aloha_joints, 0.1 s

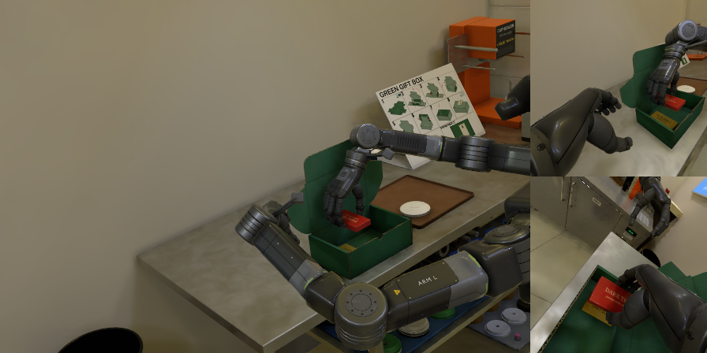R joints 97 -1 -64 53 94 -78 -30, 570 125 127, -5 1 -100, 11 99 0, 50, tips 15 13 124, 21 78 126, 4 79 125, -13 79 122, -28 74 109. L joints 84 68 -53 79 125 -64 -16, 570 338 192, 5 -59 -81, -84 41 -35, 60, tips 15 -9 125, 21 -84 126, 4 -85 125, -12 -85 122, -27 -87 109. Torso joints 181. Base. Camera -475 1245 914, 71 -59 -38, -67 -73 -14
[1.464, 1.184, -0.931, 1.380, 2.180, -1.115, -0.282, 0.63, 0.015, -0.009, 0.125, 0.021, -0.084, 0.126, 0.004, -0.085, 0.125, -0.012, -0.085, 0.122, -0.027, -0.087, 0.109, 1.702, -0.025, -1.124, 0.925, 1.639, -1.366, -0.529, 0.52, 0.015, 0.013, 0.124, 0.021, 0.078, 0.126, 0.004, 0.079, 0.125, -0.013, 0.079, 0.122, -0.028, 0.074, 0.109, 0.181, 0.000, 0.000, 0.000]

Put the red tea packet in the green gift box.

[1.466, 1.184, -0.931, 1.380, 2.180, -1.116, -0.280, 0.62, 0.015, -0.009, 0.125, 0.021, -0.085, 0.126, 0.004, -0.085, 0.125, -0.012, -0.086, 0.122, -0.027, -0.087, 0.109, 1.692, -0.014, -1.203, 0.913, 1.690, -1.304, -0.561, 0.37, 0.016, 0.031, 0.121, 0.021, 0.068, 0.124, 0.005, 0.073, 0.123, -0.012, 0.077, 0.121, -0.028, 0.075, 0.109, 0.181, 0.000, 0.000, 0.000]
